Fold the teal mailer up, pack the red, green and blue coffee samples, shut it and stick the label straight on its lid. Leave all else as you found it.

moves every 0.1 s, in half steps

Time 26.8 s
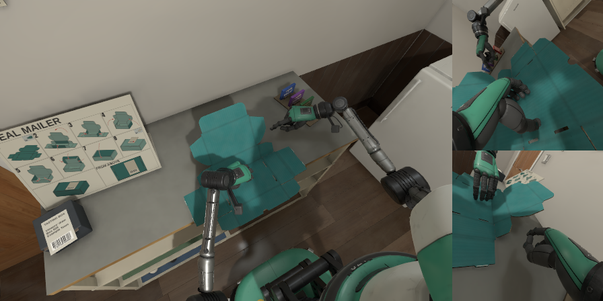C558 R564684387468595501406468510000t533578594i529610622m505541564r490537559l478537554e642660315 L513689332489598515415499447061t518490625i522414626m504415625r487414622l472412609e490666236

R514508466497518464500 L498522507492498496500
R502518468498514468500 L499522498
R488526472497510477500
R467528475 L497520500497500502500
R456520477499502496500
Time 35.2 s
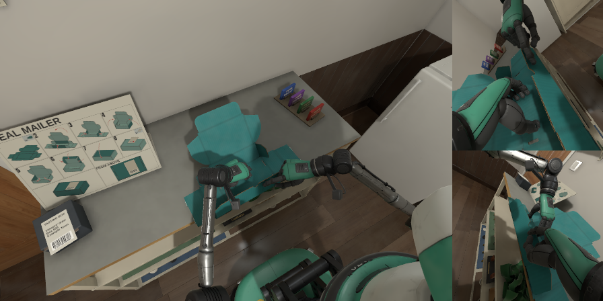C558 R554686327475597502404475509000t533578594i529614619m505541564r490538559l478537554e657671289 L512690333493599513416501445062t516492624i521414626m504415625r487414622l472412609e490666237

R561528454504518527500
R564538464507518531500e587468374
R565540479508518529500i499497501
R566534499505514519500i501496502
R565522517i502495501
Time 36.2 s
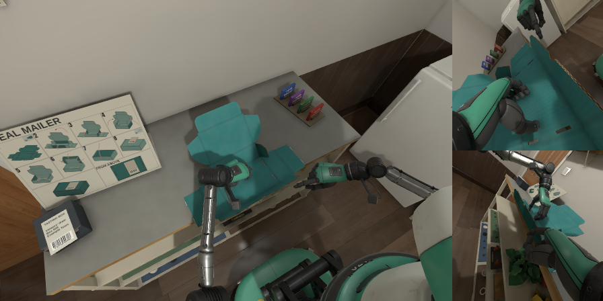C558 R582693330472596503404472505000t533578594i529610621m505541564r490538559l478537554e685652278 L513690333493599513416501445062t515492624i522415625m504415625r487414622l472412609e490666237

R513490520495482478500
R507494512497490487500
Li502501501
hold
hold
Li501500501
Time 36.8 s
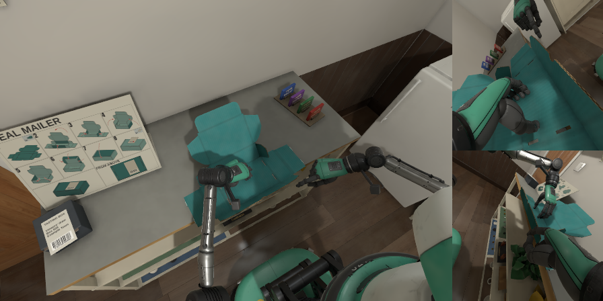C558 R584692331479598500402479499000t533578594i529610621m505541564r490538559l478537554e685649286 L513690333493599513416502446062t514492624i522415625m504415625r487414622l472412609e490666237

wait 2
R500502503
hold
Li501500500
Lt501499500
hold
R497500505 L498524497
R491494520499498498500 L498522497
R484486538500494497500 L498518497
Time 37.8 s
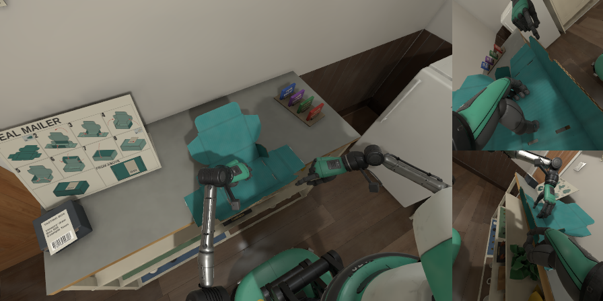C558 R583691334480598499402480498000t533578594i529610621m505541564r490538559l478537554e684650288 L513690333493599513416501446062t514492624i521414625m504415625r487414622l472412609e490666237

R479478547501492494500 Lt502499501
R476476547499490493500
R471472544500488490500i499499501
R464470539502486486500
R457470529503486485500
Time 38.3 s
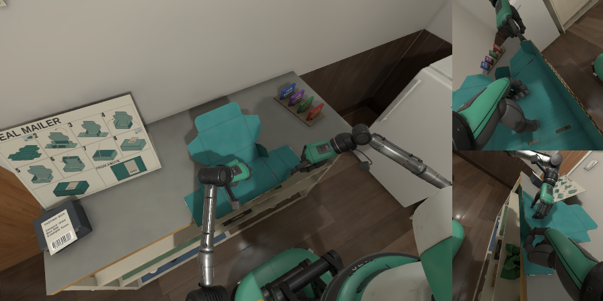C558 R576685344489599499401489487000t533578594i529607622m505541564r490538559l478537554e674652302 L513690333493599512416501446062t515491625i521414625m504415625r487414622l472412609e490666237

R452472520502486486500i499502500 Lt502500500
R448476508502486486500i499504499 Lt502500499i500501501
R447482501503486485500
R448488490503486485500
R452494485504486486500i500503499 Lt499501500
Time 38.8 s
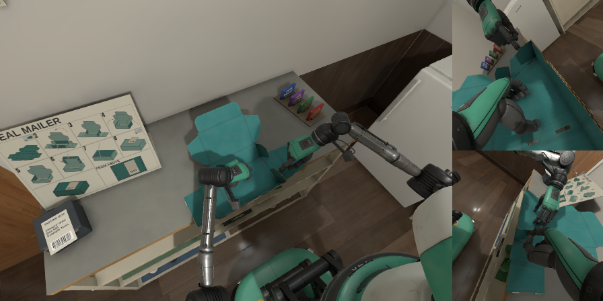C558 R564680344502600501403502474000t533578594i528609622m505541564r490538559l478537554e658653315 L513690333493599513416501446061t517491624i521415626m504415625r487414622l472412609e490666237

R458500477504486486500i501504498
R466506471503486488500
R477510468502490490500i501503498
R487514467i501502499
R494510479
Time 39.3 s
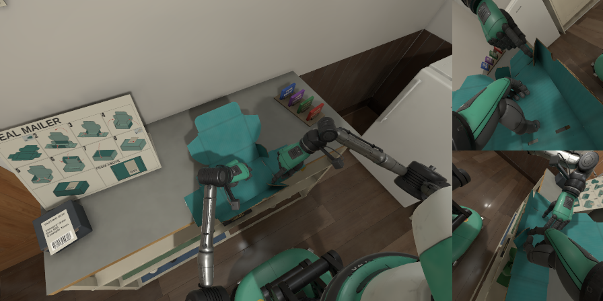C558 R558682336510599504406511467000t533578594i529612620m505541564r490538559l478537554e649654318 L513690333493599513416501446062t515492624i521415626m504415625r487414622l472412609e490666237

R499506496i501500500
R506494521498502504500
R516488539498506507500i500499501
R532488546496512511500i500499501
R545496541495518517500i500498501
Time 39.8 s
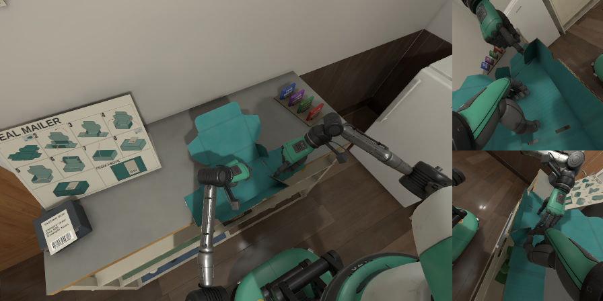C558 R562680343504600501404504472000t533578594i529611621m505541564r490538559l478537554e652654317 L513690333494599513416501446062t515492624i521414626m504415625r487414622l472412609e490666237

R556508532495522522500 Lt499500500
R559516522494522525500 Li501500500
R560524514496522527500
R555526507497522525500
R545526502499520521500
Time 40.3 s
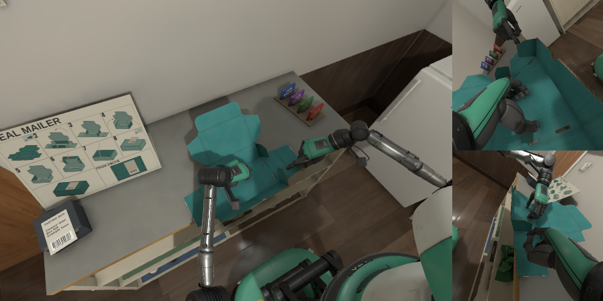C558 R576684347482598499402482492000t533578594i529610622m505541564r490538559l478537554e672652304 L513690333493599512416501446062t515492624i521414625m504415625r487414622l472412609e490666237

R533522499498514517500
R518514501499508511500
R506506501
hold
R498502501
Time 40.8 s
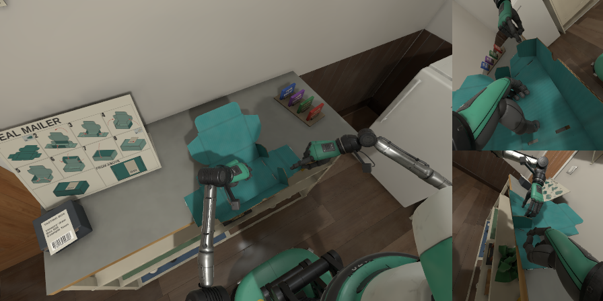C558 R579686347475597500403475497000t533578594i529610622m505541564r490538559l478537554e677652297 L513690333493599512416501446062t515492624i521414625m504415625r487414622l472412609e490666237

Li502501500
R498500510499506496500 L498514497t501500500
R493496526498516491500 L498508497
R487494544497526487500 L498504497
R483494555498532484500
R480494565498536481500 Lt499500500i501502501
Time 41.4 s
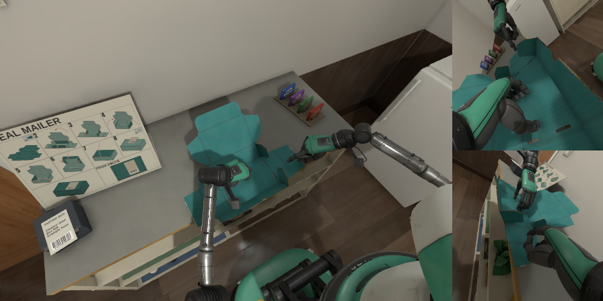C558 R577686354484599501402484512000t533578594i529610622m505541564r490538559l478537554e674652302 L512690333492599512416500446063t516492624i522413625m504415625r487414622l472412609e490665238

R475498571498538481500 Li500502501
R470508575499532486500
R468522572500520490500 Li500503500
R473532555501510494500
R484536531502504499500
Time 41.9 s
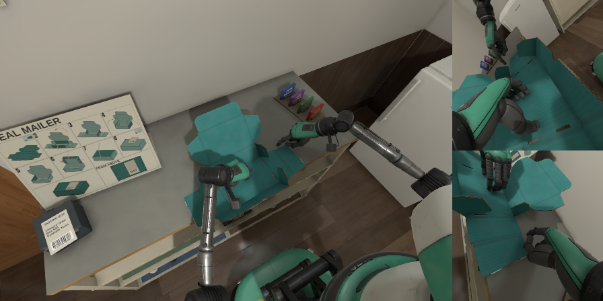C558 R570689371496600501406495534000t533578594i529610622m505541564r490538559l478537554e659655312 L512690333492599511416500446063t515492624i521414626m504415625r487414622l472412609e490665238

R495534509
R502528499 Li500503500
R504518492
R507510487 L499506498
R509506483
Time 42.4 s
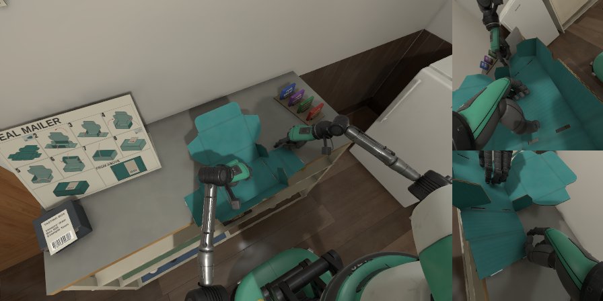C558 R570695371495600502406494535000t533578594i529612621m505541564r490538559l478537554e659656310 L512690333492599511416500446063t515492624i521414625m504415625r487414622l472412609e490665238

R509504483 Li500504500
R509504485
Ri500497501
Ri500496501
Li500502500
Ri501494502
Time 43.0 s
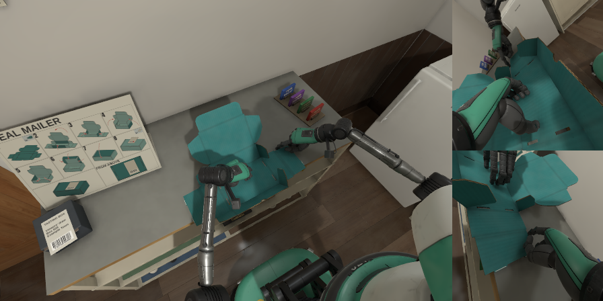C558 R571695369494600502406494535000t533578594i528613620m505541564r490538559l478537554e662656309 L513690333492599511416500446062t515492624i521415625m504415625r487414622l472412609e490665238

R502498499
R507480492500496500500 L499512498
R518462481501492504500i500494502 L499518498i500501500
R539468456503484513500
R556490432505478519500i500501500e585476437
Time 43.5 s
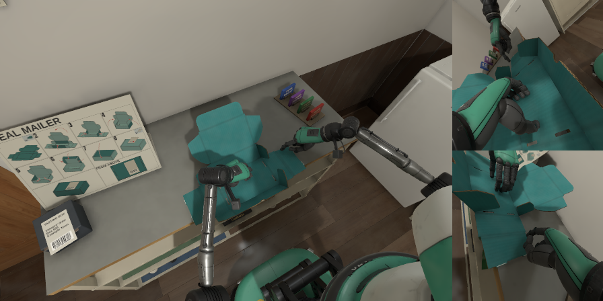C558 R575690365490599503405490530000t533578594i529606622m505541564r490538559l478537554e668653306 L513690333493599512416501446061t515492624i521417625m504415625r487414622l472412609e490666237

R565510418506476523500i500503499e593470415 Li500499501
R564518413506478526500i500503499e585472404
R561534416504482530500e562490392 Li500498501
R554554423505488532500
R538570452504500527500 Li500497501
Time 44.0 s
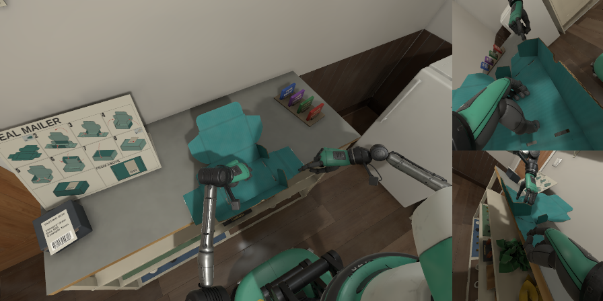C558 R590696344466594505407466513000t533578594i529609621m505541564r490538559l478537554e686650281 L513690333493599512416501446061t515492624i521417625m504415625r487414622l472412609e490666237

R519578479504510517500
R504568505502514512500 Li501496500
R494546518501514507500 L497518500i501496500
R490514526
R488488527 Li501496500
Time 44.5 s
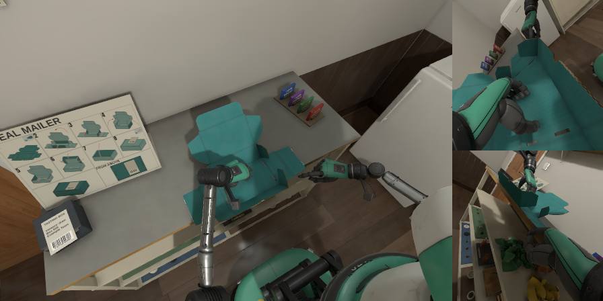C558 R591709344457590510413456521000t533578594i529609621m505541564r490538559l478537554e681659271 L513690333493599512416501446062t515492624i521416625m504415625r487414622l472412609e490666237

R493462521 Li501495500
R499446511499500498500
R495434509499496496500i499501500
R488434510498490491500e520464548
R479434512497488490500e515462560 Li500495501
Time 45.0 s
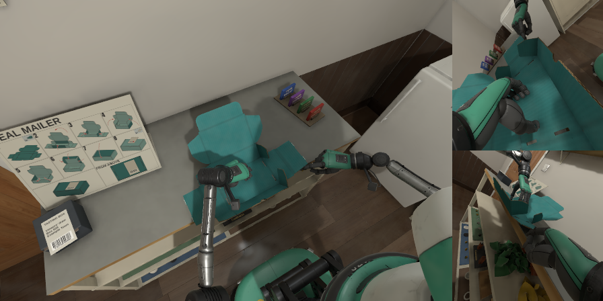C558 R590696347460591509411459518000t533578594i529608622m505541564r490538559l478537554e684654278 L512690333493599512416501446062t515492624i521415625m504415625r487414622l472412609e490666237

R473438511497486490500i499502499
R468440508498486491500
R463446504498486491500i499503499 Li501495500
R456450499497488490500
R452454497498488488500 Li502495500
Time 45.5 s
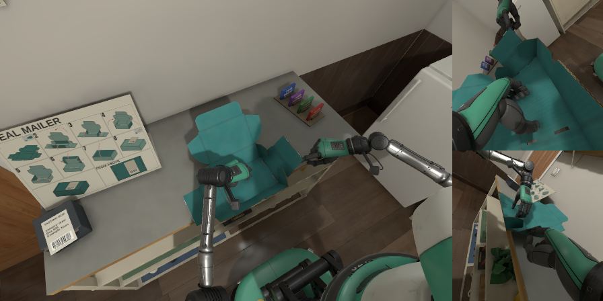C558 R581681348467594503406467507000t533578594i528610621m505541564r490538559l478537554e683647294 L512690333493599512416501446062t515492624i520415626m504415625r487414622l472412609e490666237

R448462496500486490500
R445468495498486491500
R447476491498488491500
R457484491499492493500i501502499
R493502498501500502500
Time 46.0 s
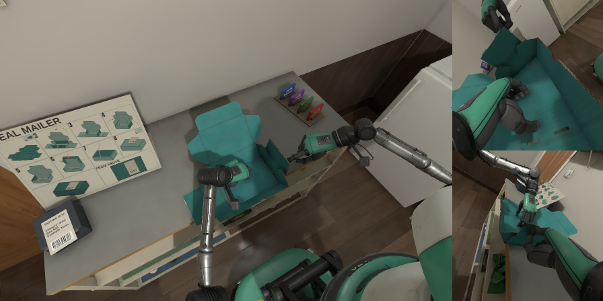C558 R569674345476597499403476497000t533578594i528610622m505541564r490538559l478537554e674648306 L512690333493599513416501446062t515492624i521415626m504415625r487414622l472412609e490666237

R532516508499508508500 Li502495500
R562520507499510508500 Li502496500
R571514499500508503500
R573508483499506496500i501500500
R568498466500504490500
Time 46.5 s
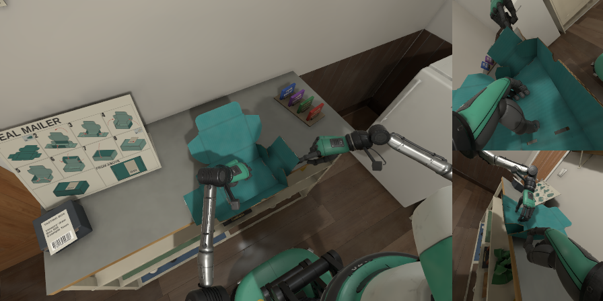C558 R583677345472596501404472504000t533578594i529611621m505541564r490538559l478537554e686641296 L512690333493599513416501446062t515492624i521415625m504415625r487414622l472412609e490666237

R556476461500502487500i500499500
R538454467499504486500
R501438489498502484500
R467432506498500481500
R460446517498500484500e485414584 L500510497
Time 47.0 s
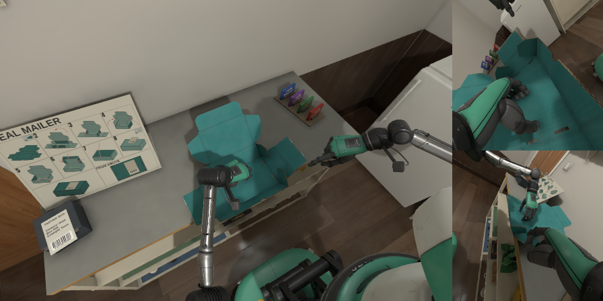C558 R588665339484599501401484505000t533578594i529610621m505541564r490538559l478537554e691628298 L512690333493599513416501446062t515492624i521414625m504415625r487414622l472412609e490666237

R463472514500500490500e472500551 L502500496493500501500
R462490510500496497500e458566534 L503488495494500499500
R459496507500492500500e451574532 L505478496496500498500
R461494506502492499500e453556530 L500468497498500497500i499502500
R461496506500494497500e454544529 L499470496496500495500i498504500
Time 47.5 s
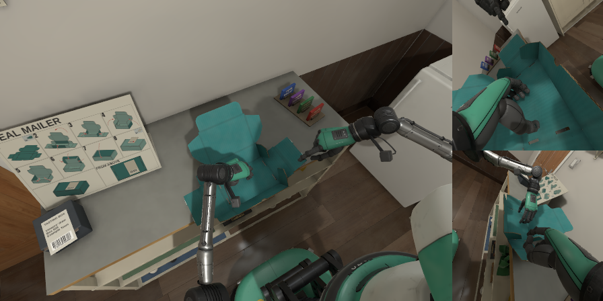C558 R579662342489599501401489501000t533578594i529610621m505541564r490538559l478537554e681635308 L513686332495599509416500446064t515492624i523411626m504415625r487414622l472412609e490665239

R452496507500492497500 L492468493498494494500
R423496510499480498500 L469460481497482490500
R398498510500470500500 L448456467497468487500e486504463
R395498507500468500500 L432464460498460488500e486508447
R418498504502476499500 L426478459500458490500
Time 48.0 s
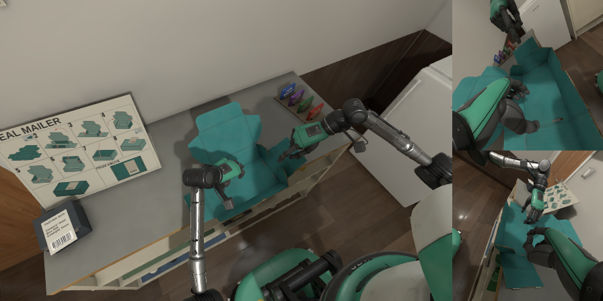C558 R559661344491600498402491483000t533578594i529610621m505541564r490538559l478537554e658646321 L504677326502600507428506431062t515492624i521414626m504415625r487414622l472412609e487665233

R459498500500486500500 L426488459499458493500
L430492461499460496500
R503500500 L440496466499466498500
L453498473499474498500
L473500486
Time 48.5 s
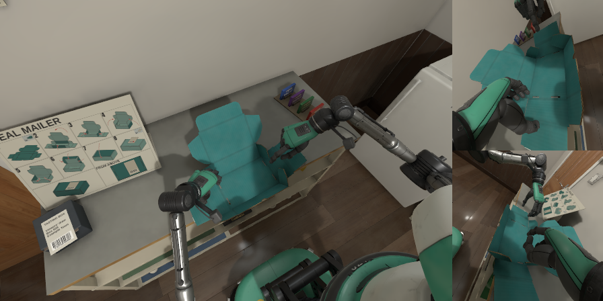C558 R554661343492600498403491477000t533578594i529610621m505541564r490538559l478537554e651647323 L488675317504600508453509412062t515492624i521414626m504415625r487414622l472412609e485666219

hold
L500500500498500501500
hold
hold
hold
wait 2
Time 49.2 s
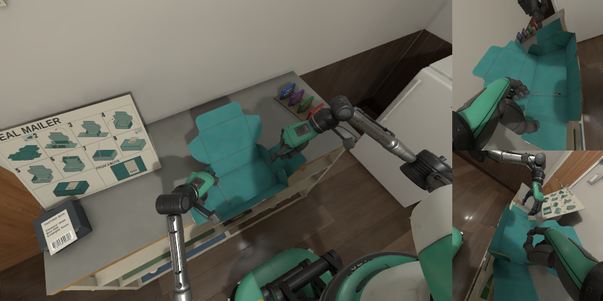C558 R553661344491600498403491477000t533578594i529610621m505541564r490538559l478537554e651647323 L487675317504600507455508411062t515492624i521414626m504415625r487414622l472412609e484665219

R502498499
hold
L500500500
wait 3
Rt500497504i500499501m500499502
Rt498479520i498498502m500498517
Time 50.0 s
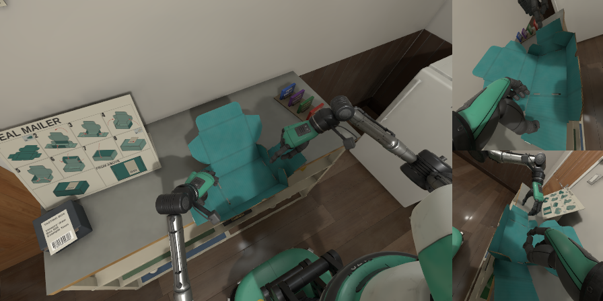C558 R554661343491600498403491477000t533576597i529610621m505540565r490538559l478537554e651647323 L487675317504600507455508411062t515492624i521414626m504415625r487414622l472412609e484665219

Rt492452531i496497503m500516546r501500502l501501501
Rt486426526i495495503m500544557r500501505l501501503
Rt487437512i497497502m501564542r500501504
Rt489454498m501552517r500501503l500501504
Rt494477495m501529501
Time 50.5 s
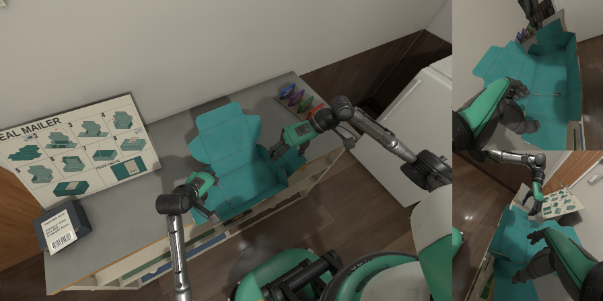C558 R554661343491600498403491477092t517495625i524604625m506601626r490539563l478538558e651647323 L487675317504600507455508411062t515492624i521414626m504415625r487414622l472412609e484665219

Rr500500502
Rr500501501
Rm500501500r500501501 Lt504498501i500498500
Rr500501501 Lt527485500i501485498m500491501r500497500
Lt550461489i503466490m500469499r499483500l498497499
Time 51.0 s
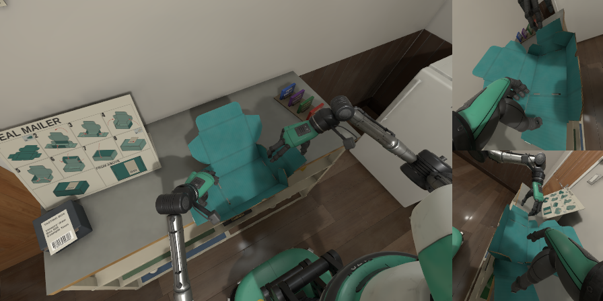C558 R554661343491600498403491477096t515488623i524604625m506607625r490540565l478539560e651647323 L487675317504600507455508411062t531485626i521405625m504409626r487412622l472412609e484665219

Lt551438471i505455480m500447488r497465494l493482491
Lt525427456i504463479m500446478r496452481l490474485
Lt491438458m500468483r496461478l490471478
Lt486466476i501491492m500488490
Lt491489493i501495495m500497497r499497497l498495495
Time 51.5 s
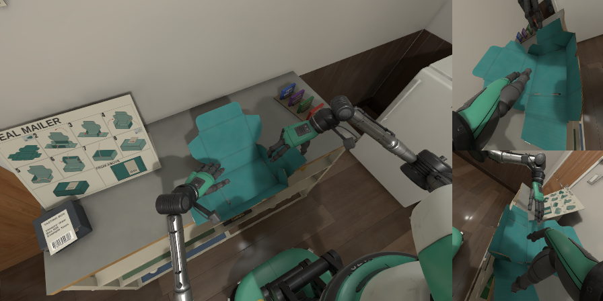C558 R554661343491600498403491477096t515487623i524604625m506607625r490540566l478539560e651647323 L487675317504600507455508411028t562400576i526361602m504352607r483358600l461379587e484665219

Lt496502504i502503503m500517512r501510508l500501500
Lt491509513i503512510m500574517r503551521l502517512
Lt483515516i502525518m501605482r506593496l510560512
Lt473517513i502521514m501584445r506589456l516580481
Lt477511508m501537446r507550441l513561457
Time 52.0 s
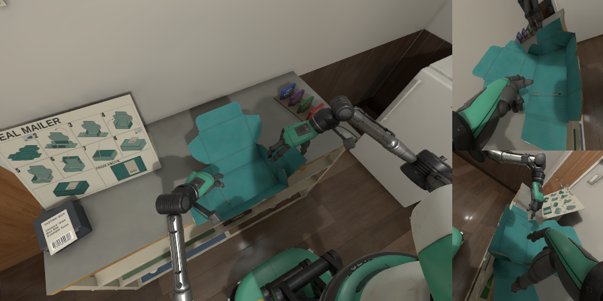C558 R554661343491600498403491477096t515487623i524604625m506607625r490540566l478539560e651647323 L487675317504600507455508411000t546415595i529383618m505460581r490460586l472455589e484665219

Lt484505501r502511458l509524455
Lt492507497i499506503m500500493l503501478
Lt502508497m500499494r500500495
R489506496502496499500t500510501i500495500m500495500 L487504500500498500500t501502499r500500498l501499498
R462520487502488496500t500515501i500490500m500489500 L460514504500496500500t500502500
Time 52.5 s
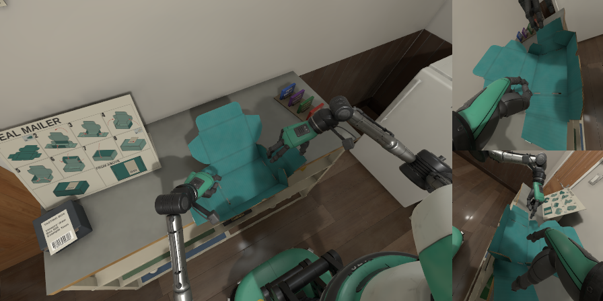C558 R552661343492600498403492475094t515493624i524600626m506604625r490540566l478539560e651647323 L485676317504600507456508411000t533420594i529390621m505460564r490463559l478462555e484665219

R435538480502482493500t500515501i500490500m500488500 L429526508500494500500
R418558478501478492500t499513500i500494499m500488500 L409534514500494500500
R418572481504480492500t500512500i500493499m500488500 L401540517500492500500t500501500
R426580485504484492500t500507500i500489500m500488500 L403544523500490500500
R446582490503490495500t500505500i500489500m500495500 L423546526501492502500
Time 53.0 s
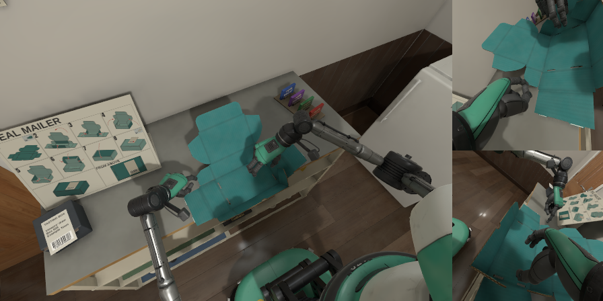C558 R534678338500600499409500460058t515511624i524585625m506584625r490540566l478539560e633651324 L463685321504600507462508408000t533422594i529390622m505460564r490463559l478462555e481662222

R472576497i500495500m500495500 L459548525501494502500
R492566499t500502500i500499500m500498500 L497544525
R500548500t501512499i500496500m500493499r500500499l501501498 L530528527
R503536500t500501500i500499500m500499500r500500501l501500500 L539512523
R501530502t500498500 L526502513
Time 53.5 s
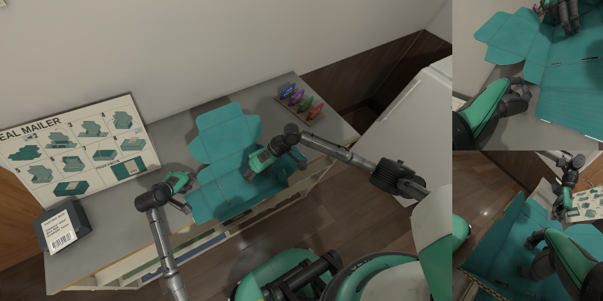C558 R531691338499600500409499459046t516518624i524579625m506579625r490540566l479539559e630655321 L464693327503600508463509407000t533422594i528390622m505460564r490463559l478462555e483663227

R502524499m500502501r500500501 L508500504
hold
R503522500500500497500t499495500
Rt499495501i500503500
Rt499494501i500504500
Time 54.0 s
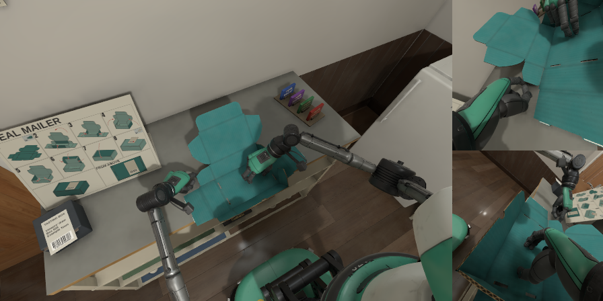C558 R531691338499600500409499459047t515516624i524578625m506579625r490540566l479539560e629655321 L465693327503600508464509407000t533422594i528390622m505460564r490463559l478462555e483663227

Rt499494501i500505501
Rt499493501i500505501 Li501499500
Rt499492501m500502501
Ri500506501 L498502504
Rt499491501m500503501 Li501499499
Ri500507500
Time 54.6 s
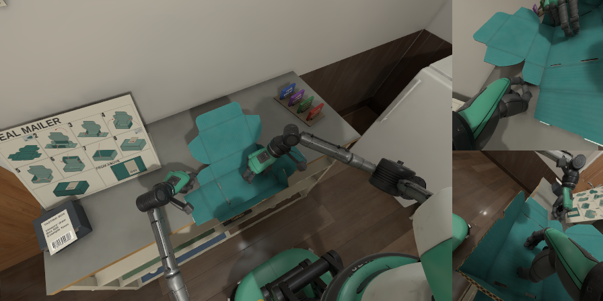C558 R531691338499600500409499459048t515516625i523578625m506580625r490540566l479539560e629655321 L465693327503600508464509407000t533422594i529389621m505460564r490463559l478462555e483663227

Rt499490500 Li500500499
Rt498489500i501507500 Li500501500
L500500500
R507520502t498490500m500504501 L508492491
R506516501i501503500m500504500 L519482479i500501501
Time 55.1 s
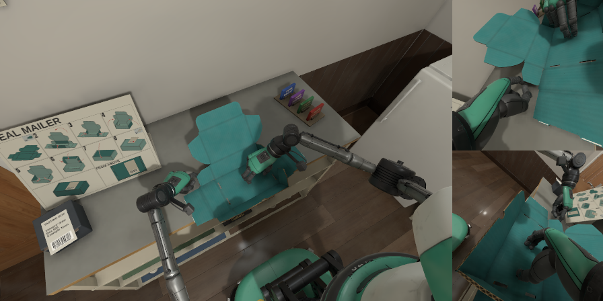C558 R531691338499600501409500459055t515511625i524583625m506580625r490540566l479539560e629655321 L466692326503600508464509407000t533422594i529390621m505460564r490463559l478462555e483664226

Rt500495500m500502500 L527474473e507512471
Rt501506500i500497500m500497500r500500499l500500499 L532472472i500501501
Rt501518498i499492500m500492499r500500497l500500498 L534470478
Rt502529495i499487499m500487497l500500497 L533468484
Rt503532494i499484499m499488497r500500497 L538470490498498501500
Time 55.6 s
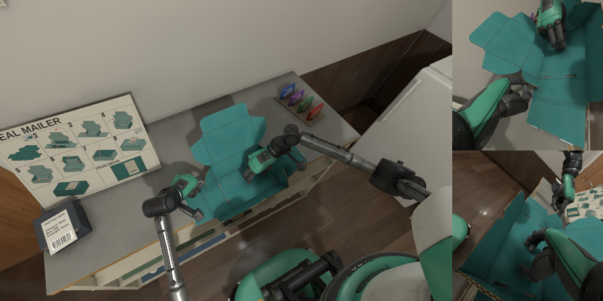C558 R531691337499600500409499459032t515528622i523580625m506571623r490540564l479539557e629655321 L474684320503600508464509407000t533422594i528391622m505460564r490463559l478462555e485666220

R504514502t502515497i499487499m500496499r500500497l501501497 L543476496497496500500i501499499
Rt499480504i500502501m500511503r500500502l500500502 L551480506496494501500
Rt498475505r500500502l500500502 L552486514494492502500
Ri501508501 L550492521494490502500
Rt499485501i501508500r500500502l500500502 L547500527494490502500
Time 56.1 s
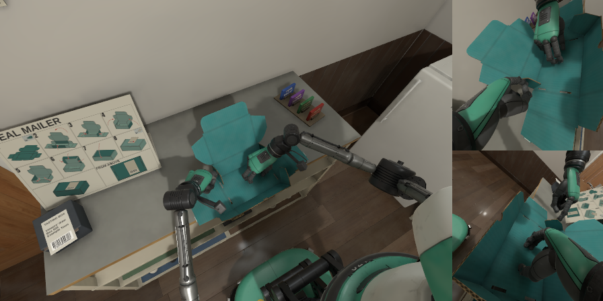C558 R531691338499600500409499459041t516521624i524576625m506579625r490540564l479539558e629655321 L486680322501600504471505405000t533422594i528391621m505460564r490463559l478462555e486667222

Rt499486500i501508500m500502500 L541508532493490501500
Rt499487500i500508500m500502500 L536516535493492501500
Rt499488500 L526522536496494501500
Rm500502500 L516524533497494502500i501498499
Rm500502501 L507516522498496501500
